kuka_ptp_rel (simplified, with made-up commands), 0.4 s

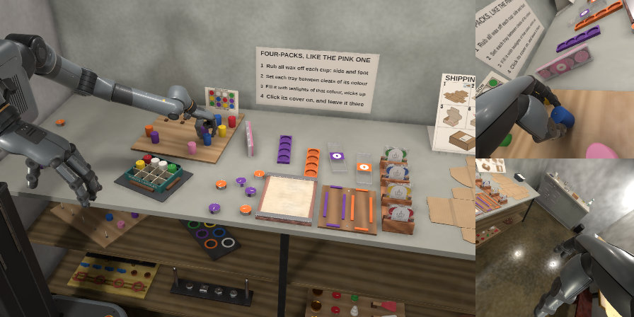R joints 37 126 -17 127 108 -58 37, 494 -341 1377, 0 0 -100, 100 0 0, 96, tips 17 -13 122, 29 106 123, 6 107 125, -18 107 121. L joints -1 48 -7 65 29 -35 37, 473 647 857, 0 1 -100, -80 -60 0, 18, tips 16 -21 124, 25 -68 126, 6 -43 75, -13 -40 67. Torso joints 829. Base. Camera 935 -901 1883, -17 79 -58, 98 19 -3

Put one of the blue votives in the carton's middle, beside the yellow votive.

R: PTP_REL {A1 0.08, A2 0.10, A3 -0.14, A4 0.00, A5 0.10, A6 0.09, A7 -0.09}
L: PTP_REL {A1 -0.08, A2 0.00, A3 0.04, A4 0.13, A5 -0.08, A6 -0.05, A7 0.08}
L: GRIP(2.0)
L: SET_thumb({thumb_x 0.8, thumb_y -13.2, thumb_z -2.0})
L: SET_index({index_x -0.4, index_y 7.6, index_z -2.8})
L: SET_middle({middle_x 0.0, middle_y 0.0, middle_z -3.5})
L: SET_ring({ring_x 0.2, ring_y 0.0, ring_z -3.1})
